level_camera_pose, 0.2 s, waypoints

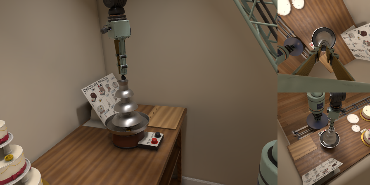R -103 243 1063, 0 100 0, -40 0 92, 22. Camera 665, -2 33 94, 100 7 0
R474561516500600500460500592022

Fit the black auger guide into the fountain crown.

R474562516500600500460500592010
